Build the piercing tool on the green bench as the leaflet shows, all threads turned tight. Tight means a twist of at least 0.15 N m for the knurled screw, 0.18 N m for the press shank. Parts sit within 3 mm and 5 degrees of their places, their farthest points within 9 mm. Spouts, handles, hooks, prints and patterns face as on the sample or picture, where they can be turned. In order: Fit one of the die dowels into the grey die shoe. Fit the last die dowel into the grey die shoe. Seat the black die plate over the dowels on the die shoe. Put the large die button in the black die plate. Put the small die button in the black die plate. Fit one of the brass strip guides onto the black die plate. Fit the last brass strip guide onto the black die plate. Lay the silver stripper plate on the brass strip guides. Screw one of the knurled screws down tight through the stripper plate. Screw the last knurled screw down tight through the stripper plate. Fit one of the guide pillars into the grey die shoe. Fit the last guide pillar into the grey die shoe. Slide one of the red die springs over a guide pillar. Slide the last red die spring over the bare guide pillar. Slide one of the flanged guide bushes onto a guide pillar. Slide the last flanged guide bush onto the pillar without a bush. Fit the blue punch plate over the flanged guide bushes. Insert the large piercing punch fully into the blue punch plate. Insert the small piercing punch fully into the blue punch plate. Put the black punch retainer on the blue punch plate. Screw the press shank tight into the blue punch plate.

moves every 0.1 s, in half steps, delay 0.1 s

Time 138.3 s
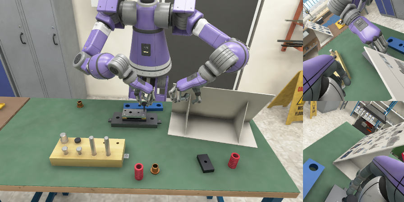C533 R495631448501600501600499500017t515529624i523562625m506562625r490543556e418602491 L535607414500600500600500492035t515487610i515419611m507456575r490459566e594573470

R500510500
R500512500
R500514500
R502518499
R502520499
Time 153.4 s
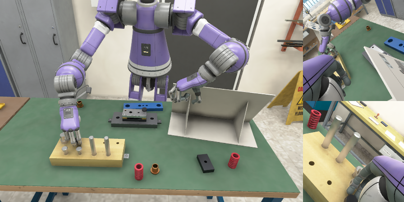C533 R431642397500600500526500404020t515528624i524563625m506562626r490540566e412600493 L535607414500600500600500492035t515487610i515419611m507456575r490459566e594573470

Ri500495500m500500499
Rt500503499i500499500m500497499
Rt500508498i499498499m500495499r500500498
Rt501510498i499497498m500494498r500500497
hold
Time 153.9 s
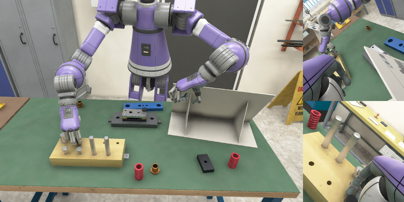C533 R431642397500600500526500404018t515528624i524562625m506561626r490540565e412600493 L535607414500600500600500492035t515487610i515419611m507456575r490459566e594573470

Rr500500497
Rr500500497
R500496500t500508498
R500482500r500500497
R500464500
